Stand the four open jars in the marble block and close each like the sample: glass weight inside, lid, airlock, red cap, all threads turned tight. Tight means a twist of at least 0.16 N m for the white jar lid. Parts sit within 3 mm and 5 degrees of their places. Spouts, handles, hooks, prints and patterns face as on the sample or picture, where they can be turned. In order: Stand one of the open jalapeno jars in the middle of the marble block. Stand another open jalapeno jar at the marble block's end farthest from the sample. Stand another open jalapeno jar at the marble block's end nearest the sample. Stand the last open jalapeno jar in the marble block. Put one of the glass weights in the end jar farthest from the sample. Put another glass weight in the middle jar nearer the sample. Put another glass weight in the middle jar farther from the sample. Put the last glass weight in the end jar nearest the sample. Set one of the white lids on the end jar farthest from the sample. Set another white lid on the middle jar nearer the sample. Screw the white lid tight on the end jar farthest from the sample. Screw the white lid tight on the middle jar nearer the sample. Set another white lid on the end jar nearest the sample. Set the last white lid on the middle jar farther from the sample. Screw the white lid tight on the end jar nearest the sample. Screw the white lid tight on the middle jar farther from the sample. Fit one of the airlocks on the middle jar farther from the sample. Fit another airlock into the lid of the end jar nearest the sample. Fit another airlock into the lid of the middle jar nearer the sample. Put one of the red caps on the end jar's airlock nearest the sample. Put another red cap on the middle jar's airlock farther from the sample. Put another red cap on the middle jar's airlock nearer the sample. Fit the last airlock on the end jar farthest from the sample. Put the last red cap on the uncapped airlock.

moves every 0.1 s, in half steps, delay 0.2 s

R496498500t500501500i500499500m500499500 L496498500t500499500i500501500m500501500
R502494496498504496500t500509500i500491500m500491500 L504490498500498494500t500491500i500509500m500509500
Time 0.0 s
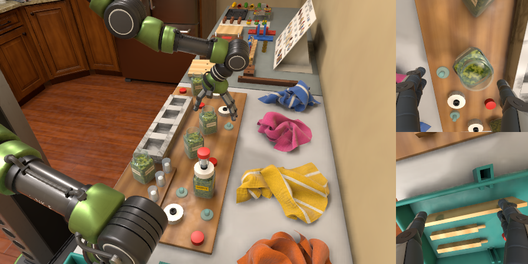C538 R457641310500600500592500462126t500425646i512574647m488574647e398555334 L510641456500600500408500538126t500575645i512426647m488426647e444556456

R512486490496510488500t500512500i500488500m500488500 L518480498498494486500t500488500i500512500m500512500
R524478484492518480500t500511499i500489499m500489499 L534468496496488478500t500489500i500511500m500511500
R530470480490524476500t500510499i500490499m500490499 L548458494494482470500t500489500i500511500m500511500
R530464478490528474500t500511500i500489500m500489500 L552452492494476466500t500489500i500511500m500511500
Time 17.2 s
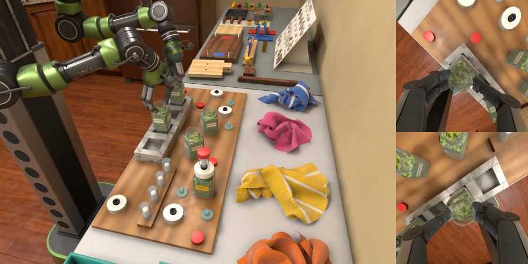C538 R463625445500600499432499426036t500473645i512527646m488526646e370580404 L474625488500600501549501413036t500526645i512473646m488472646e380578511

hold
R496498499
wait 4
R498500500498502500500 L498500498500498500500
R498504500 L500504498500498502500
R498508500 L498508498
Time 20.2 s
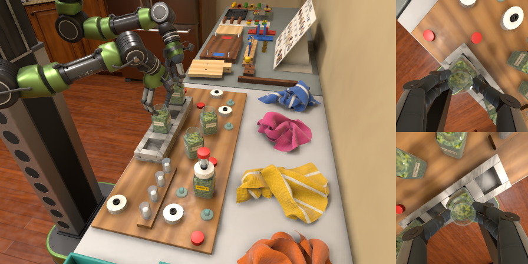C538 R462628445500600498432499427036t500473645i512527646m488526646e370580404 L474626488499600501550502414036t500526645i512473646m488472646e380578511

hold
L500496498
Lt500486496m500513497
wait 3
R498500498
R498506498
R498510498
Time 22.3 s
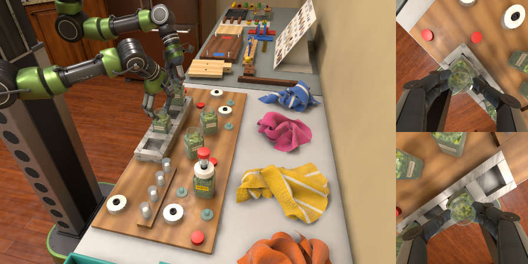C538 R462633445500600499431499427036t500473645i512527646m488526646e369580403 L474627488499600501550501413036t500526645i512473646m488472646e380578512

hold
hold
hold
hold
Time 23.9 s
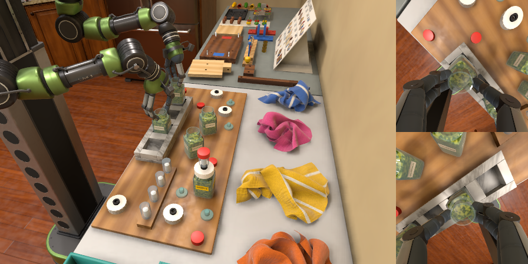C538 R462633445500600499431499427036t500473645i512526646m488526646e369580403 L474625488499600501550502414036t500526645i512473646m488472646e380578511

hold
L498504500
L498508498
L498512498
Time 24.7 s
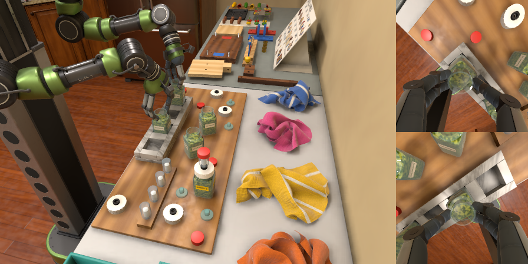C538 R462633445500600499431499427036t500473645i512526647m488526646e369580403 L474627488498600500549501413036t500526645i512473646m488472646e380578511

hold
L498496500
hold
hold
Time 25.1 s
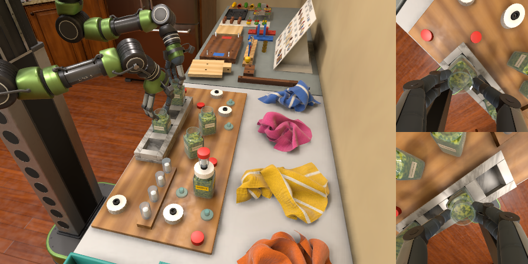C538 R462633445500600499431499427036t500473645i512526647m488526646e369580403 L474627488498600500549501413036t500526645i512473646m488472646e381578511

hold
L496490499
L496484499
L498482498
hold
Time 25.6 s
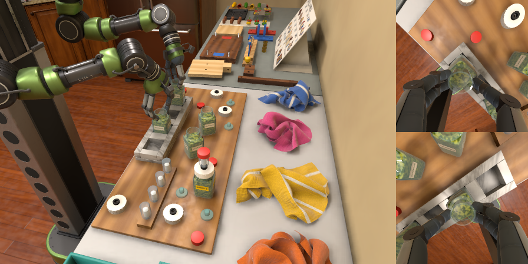C538 R462633445500600499431499427036t500473645i512526647m488526646e369580403 L474627488498600500549501413036t500526645i512473646m488473646e380578511

hold
L498496500
Lt500487496i500513496m500513496
hold
hold
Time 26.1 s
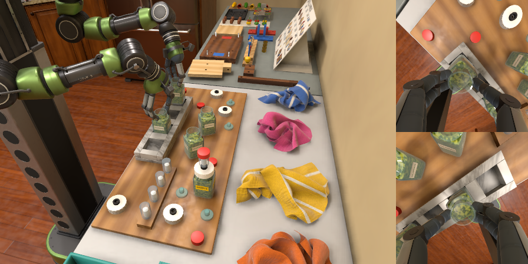C538 R462633445500600499431499427036t500473645i512526647m488526646e369580403 L474625488498600500549501413036t500526645i512473646m488473646e380578511

L498498500500498500500
L498502500
L498506500
L498510500
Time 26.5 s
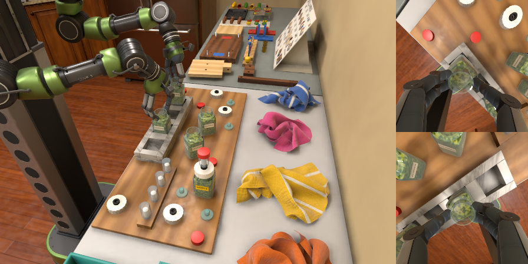C538 R462633445500600499431499427036t500473645i512526647m488526646e369580403 L474625488498600500550501413036t500526645i512473646m488473646e380578511

L498512500
L498512500
L496512501
L496514501
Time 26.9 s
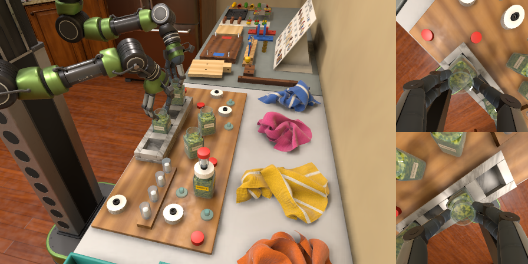C538 R462633445500600499431499427036t500473645i512526647m488526646e369580403 L474627488498600500550501414036t500526645i512473646m488473646e380578511

L498496500
Lt500486497i500511498
hold
R498496500
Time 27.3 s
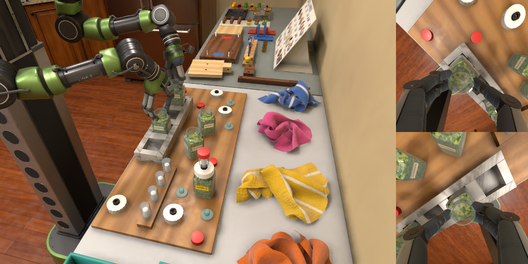C538 R462633445500600499431499427036t500473645i512526647m488526646e369580403 L474627488498600500550501413036t500527645i512474646m488473646e380578511

hold
hold
L494494499500506498500
L494490499501510496500
L494488501501514496500
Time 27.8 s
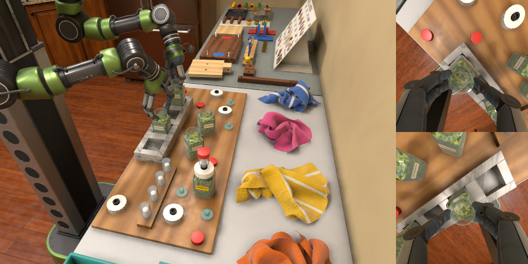C538 R462633445500600499431499427036t500473645i512526647m488526646e369580403 L474627488498600500550501413036t500527645i512474646m488474646e380578511

L496488501499512496500
L498492500500508498500
hold
hold
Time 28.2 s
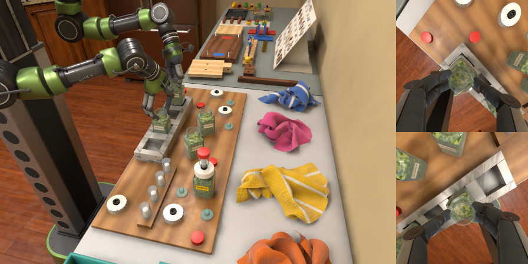C538 R462632445500600499431499427036t500473645i512526647m488526646e369580403 L474626488500600500544500410036t500527646i512474646m488473646e380578511

hold
hold
L496494499500502498500
hold
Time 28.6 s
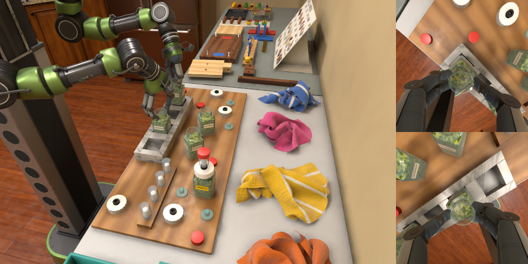C538 R462632445500600499431499427036t500473645i512526647m488526646e369580403 L474626488500600500543500410036t500527646i512474646m488473646e380578511

L496498501
L498504500
L498510500t500485496i500511497m500511498
L498512498
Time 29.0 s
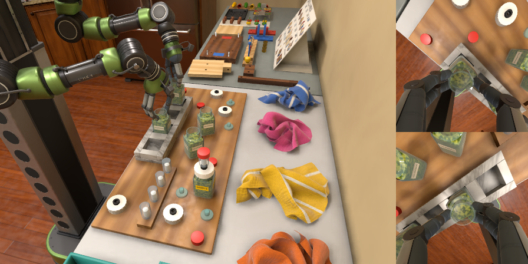C538 R462632445500600499431499427036t500473645i512526647m488526646e369580403 L474626488501600500542499409036t500527646i512474646m488473646e379578511

L498512498
L498512498
L498512500500500498500
L498512500
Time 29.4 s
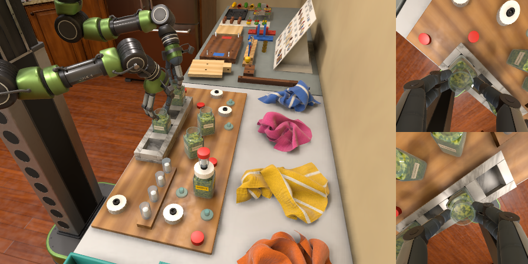C538 R462632445500600499431499427036t500473645i512526647m488526646e369580403 L474628488501600500542500409036t500526646i512473646m488473646e379578511

L496512501
L496514501
L498514500
L498510500
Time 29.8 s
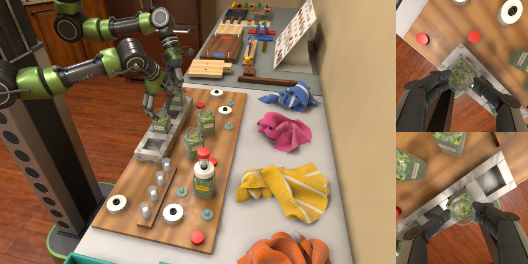C538 R462632445500600499431499427036t500473645i512526647m488526646e369580403 L474631488502600500542499409036t500526646i512473646m488473646e379578511

hold
hold
hold
Ri500488496m500489497 Lt500486496
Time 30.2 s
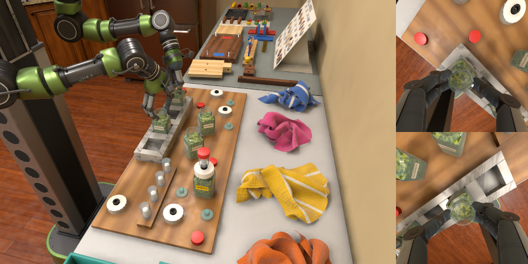C538 R462632445500600499431499427036t500473645i512526647m488526646e369580403 L474633488502600500542499409036t500526646i512473646m488473646e379578511

R498500498t500507499i500494499m500495499 L498498498t500493499i500505499m500505499
R498500498500498500500t500499500i500501500m500501500 L498498498500498500500t500501500i500499500m500499500
Rt500498500i500502500m500502500 Lt500502500i500498500m500498500
R498496500t500497500i500503500m500503500 Lt500503500i500497500m500497500
R498480500t500496500i500503500m500503500 L498492500t500503500i500497500m500496500
R500462498t500492500i500507500m500508500 L498486500500502500500t500508500i500492500m500493500
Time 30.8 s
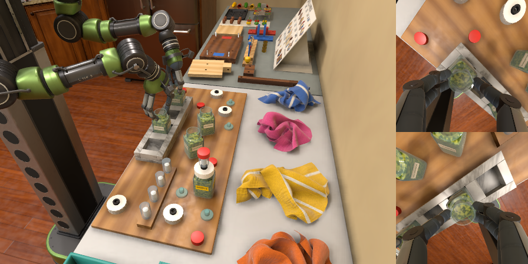C538 R462633445500600499432499427040t500471646i512529647m488528647e369580403 L474632488502600500543499410040t500529646i512471646m488471646e379578511

R507436493500498500500m500506500 L498474500i500494500
R517422484500492500500t500497500i500503500m500503500 L498466498
R535428469500482500500t500499500i500501500m500501500 L498462498
R552448455500472500500 L498462498500500502500t500500499i500501500m500501500
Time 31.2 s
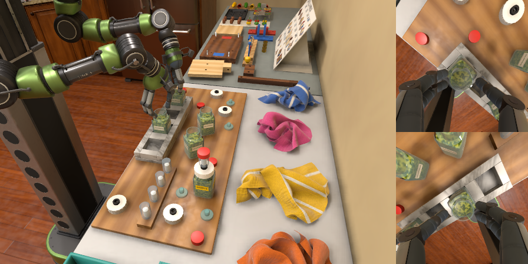C538 R462628445500600499432499427052t500465646i512534647m488534647e369580404 L474631488502600500542499409052t500535646i512466646m488466646e379578511

R568478440500464500500 L498464500i500501500m500501500
R578504432500458500500 L498468500t500499500
R584522428502456500500 L498476500500500502500
R584530428502458500500 L498482500
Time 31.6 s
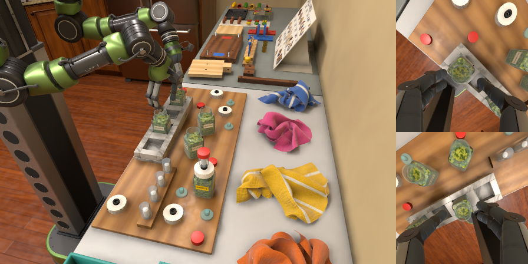C538 R470618439500600499442499419054t500464646i512535647m488535647e377579405 L474625488501600500542499409054t500536645i512465646m488465646e380578511

R573530437502462500500 L498490500
R562526445500468500500 L498496500
R545518459500476500500 L498504498
R531512471500482500500 L498506498
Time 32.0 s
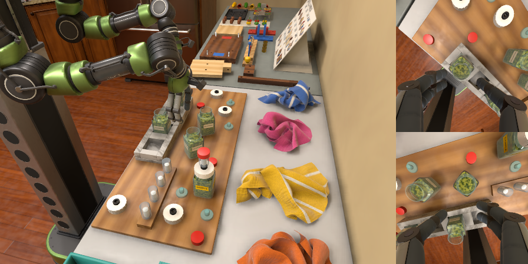C538 R484623427500600500463500407054t500464646i512535647m488535647e391577405 L474622488500600500542500409053t500536646i512465646m488465646e381578511

R515506485
L496502501
hold
hold
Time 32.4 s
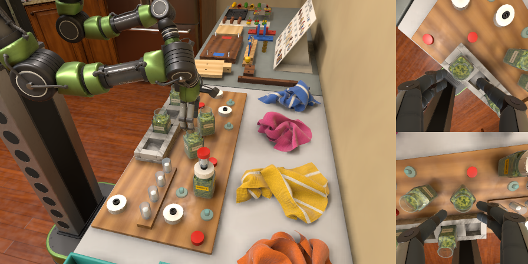C538 R491626421500600500475500403054t500464646i512535647m488535647e400574403 L474622488500600500542500409053t500536646i512465646m488465646e380578511

hold
hold
R498516498
R498532498
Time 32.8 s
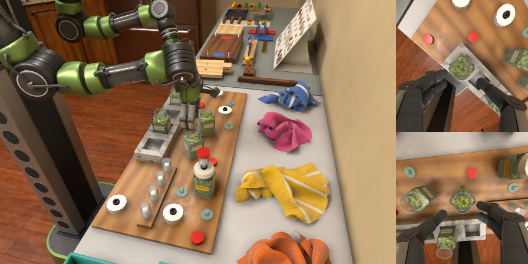C538 R491626421500600500475500403054t500464646i512535647m488535647e400574403 L473623488500600500542500409053t500536646i512465646m488465646e380578511

R498546498
R498548498t500504500i500496500m500496500
R498540498t500505500i500495500m500495500
R498528500t500505500i500495500m500495500
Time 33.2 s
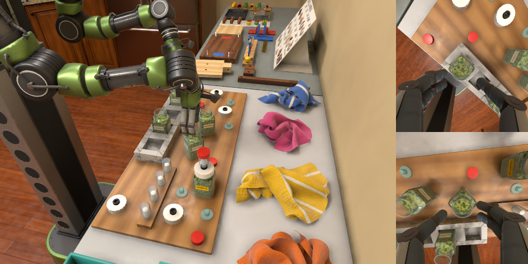C538 R491631421500600500475500403054t500464646i512535647m488535647e400574403 L474623488500600500542500409053t500536646i512465646m488465646e380578511

R498516500t500506500i500495500m500495500
Rt500506500i500495500m500495500
Rt500506500i500495500m500495500
Rt500501500i500494500m500499500
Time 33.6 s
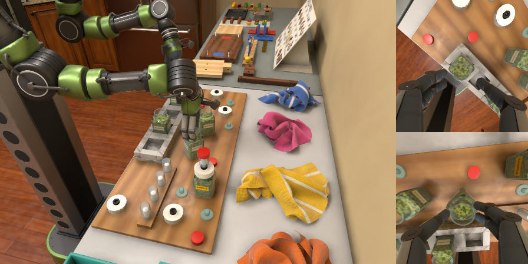C538 R491636421500600500475500403041t500471646i512529647m488529647e400574403 L474623488500600500542500409053t500536646i512465646m488465646e380578511

Rt500506498i500496499m500496499
Rt500512496i500492498m500492498
Rt500517494i500489496m500488497
Rt500516495i500488496
R496490499m500487497
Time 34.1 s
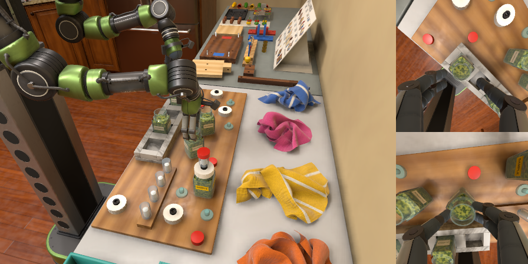C538 R491636421500600500475500403036t500473645i512527647m488527647e400574403 L474623488500600500542500409053t500536646i512465646m488465646e380578511

R494472499500502498500i500487497
R482450500500510498500
R464432501500522498500
R442430503500532500500
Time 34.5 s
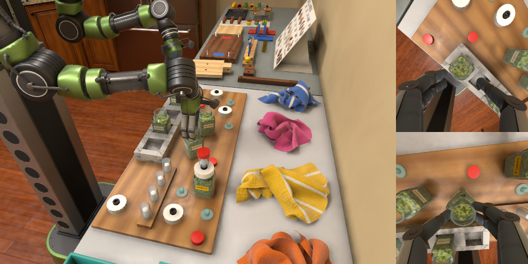C538 R490634421500600500474500403036t500474645i512527647m488527647e399574403 L474623488500600500542500409053t500536646i512465646m488465646e380578511

R426444507500540500500
R420462506500544502500
R418478506500546500500
R417488504500546500500
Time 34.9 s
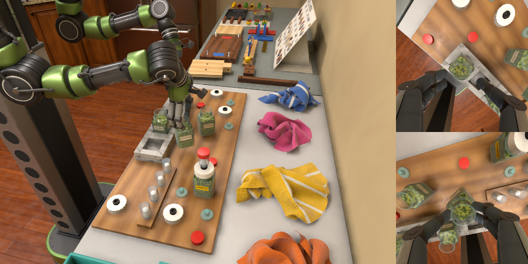C538 R480623422500600500455500411036t500474645i512527647m488527647e386578404 L473623488500600500542500409053t500536646i512465646m488465646e380578511

R417494504500546500500
R419498504500546500500
R422502505500544500500
R433508503500538500500
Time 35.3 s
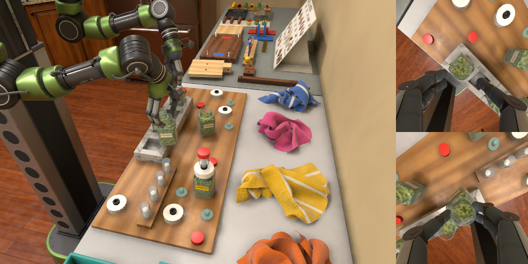C538 R468622422500600500436500424036t500474645i512527647m488527647e373579403 L474623488500600500542500409053t500536646i512465646m488465646e380578511

R450512504500528500500
R470512502
R484508501498508500500
hold
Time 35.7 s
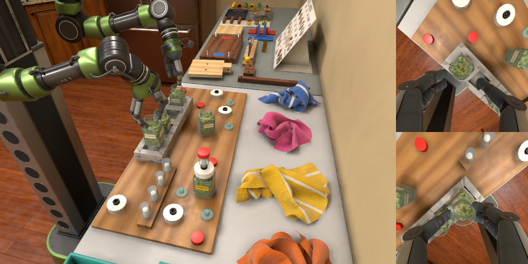C538 R458624423500600500421500438036t500474645i512527647m488527647e360579402 L473623488500600500542500409053t500536646i512465646m488465646e380578511

hold
R498496500500500500500
R498496500
hold
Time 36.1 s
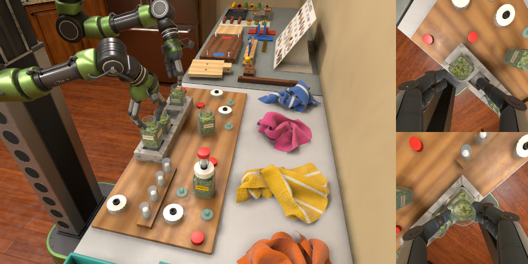C538 R457625423500600499420499440036t500474645i512527647m488527647e358579402 L474623488500600500542500409053t500536646i512465646m488465646e381578511

hold
hold
R498500500500500502500
R498504502501500504500
R498508502
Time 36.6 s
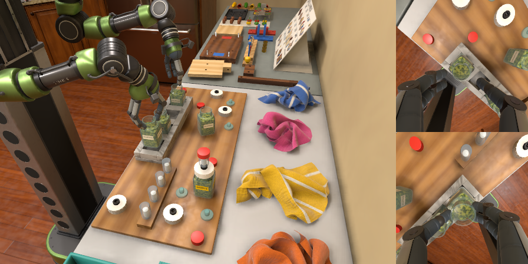C538 R457625423500600499420499440036t500474645i512527647m488527647e358579402 L474623488500600500542500409053t500536646i512465646m488465646e380578511

R498510502
R498512500
R498512500
R498512500
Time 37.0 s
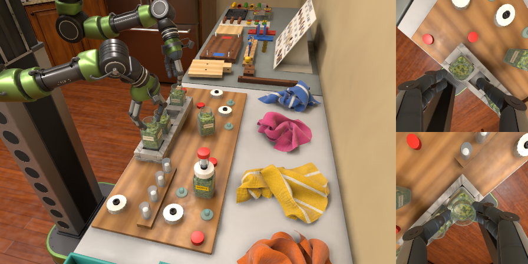C538 R457626423498600499420498440036t500474645i512527647m488527647e359579402 L474623488500600500542500409053t500536646i512465646m488465646e380578511

R498512500
R498514500
R498514500
R498512500
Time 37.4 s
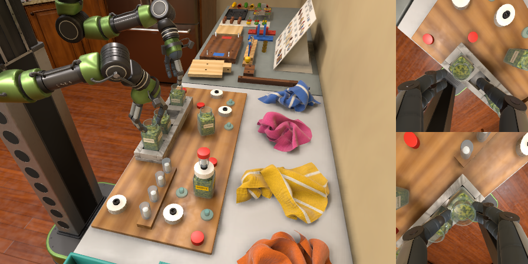C538 R457629423498600499420498440036t500474645i512527647m488527647e359579402 L474623488500600500542500409053t500536646i512465646m488465646e380578511

R498512500
R496512501
R498512500
R498508500
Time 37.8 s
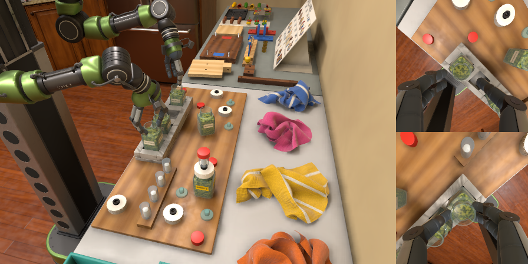C538 R457631423498600500420498440036t500474645i512527647m488527647e359579402 L474623488500600500542500409053t500536646i512465646m488465646e380578511

hold
hold
R498500498500498500500t500511497i500489497m500489497 L504500491500504500500
Rt500504499i500496499m500496499 L513500481500510500500
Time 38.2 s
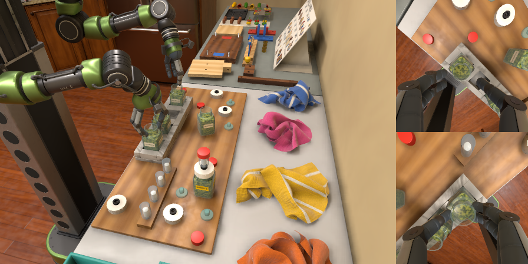C538 R457633423498600500420498440036t500474645i512527647m488527647e359579402 L474623488500600500542500409053t500536646i512465646m488465646e380578511

Rt500499500i500501500m500501500 L522500467500520500500
R498498500t500498500i500502500m500502500 L528502458500526500500
R498480500t500498500i500503500m500503500 L535502448500530500500
R498456498t500497500i500504500m500504500 L538504444500532500500
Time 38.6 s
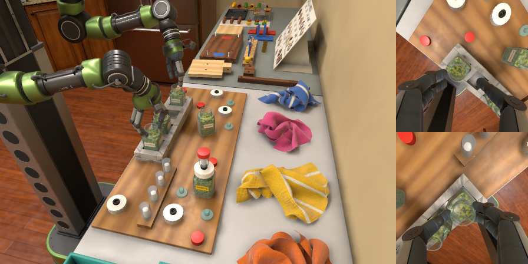C538 R457633423498600500421498439038t500472645i512527647m488528647e359579402 L475623486500600500538500408053t500536646i512465646m488465646e383579511

R504422491500502500500t500492500i500508500m500507500 L540502443500534500500
R512400479t500503501i500495500m500495500 L540502443498534500500
R528396456500504500500t500511501i500488500m500488500 L539502441498534500500
R544410432t500512500 L539502441498534500500
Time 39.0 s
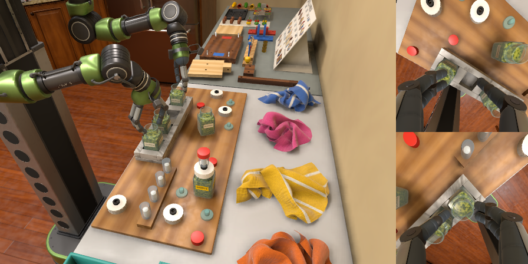C538 R458625423498600500420498440049t500467645i512533647m488533647e360579402 L482624476500600500519500402053t500536646i512465646m488465646e397580510

R561438406500504500500t500502499i500498499m500498499 L539502441500534500500
R572464390500506500500t500507498i500494499m500494499 L539502441500534500500
R577484383500506500500t500501500i500499500m500499500 L539502441500534498500
R578490381500506498500t500507498i500494499m500495499 L540502443500534498500
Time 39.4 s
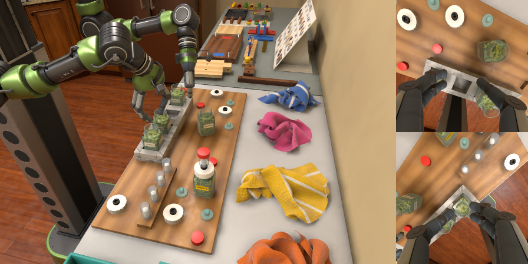C538 R464612414498600500419498441028t500477645i512522647m488522647e367580403 L488624468500600500502500400053t500536646i512465646m488465646e405579507

R578494379500506498500t500510497i500491498m500492498 L538502446500532498500
R580494378500506498500t500501501i500498501m500498501 L537502448500530500500
R580494378500506498500t500500501i500499500m500499500 L531502453498526500500
R580496380500506498500t500496502i500503501m500502501 L527502460498524500500
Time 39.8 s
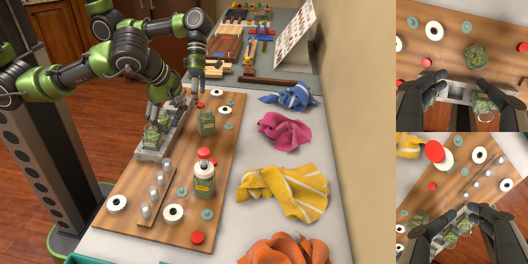C538 R477610394498600500417499444016t500484643i512517646m488517645e381579400 L495625458500600500483500402053t500536646i512465646m488465646e416577503

R579504382500506498500 L519500472498518500500
R574518388498506498500 L513500481500512500500
R562548402498506498500 L506498491
R548576423 L501498496
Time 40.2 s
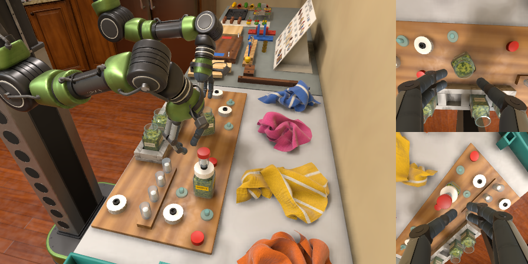C538 R490610375499600501415499447017t500482645i512517646m488517646e397574393 L500625451500600500469500405053t500536646i512465646m488465646e425574499

R531606451
R515620475499502496500
R505620493
R498606500
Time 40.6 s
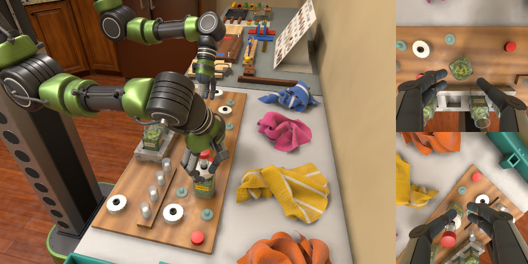C538 R500621360499600501414499449018t500482645i512517646m488517646e406570386 L501625450500600500467500406053t500536646i512465646m488465646e426574498

R496580503
R496554503
R496530503
hold
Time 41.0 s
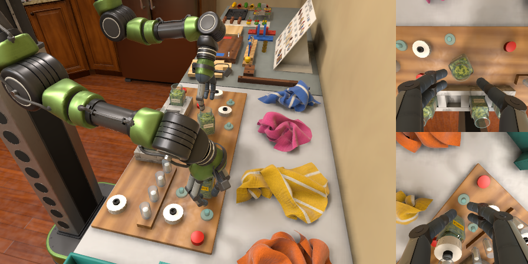C538 R501639359500600501414500449018t500482645i512517646m488517646e407569385 L501625450500600500467500406053t500536646i512465646m488465646e426574498

hold
hold
hold
hold
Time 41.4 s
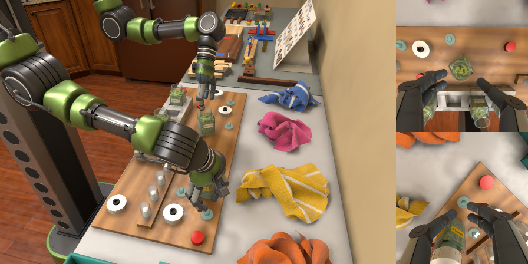C538 R501643359500600500414500449018t500482645i512517646m488517646e408569385 L501625450500600500467500406053t500536646i512465646m488465646e426574498

hold
R500496502 L498500502
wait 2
L498516502
L498532502500502498500
L498546502
L498548502t500496500i500504500m500504500
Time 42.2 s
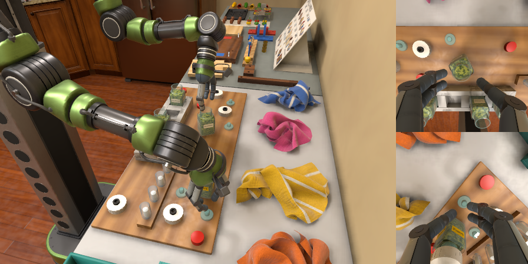C538 R501643359500600500414500449018t500482645i512517646m488517646e408569385 L501626450500600500467500406053t500536646i512465646m488465646e426574498

L498540502t500495500i500505500m500505500
L498528500t500495500i500505500m500505500
L498516500t500495500i500505500m500505500
Lt500495500i500505500m500505500
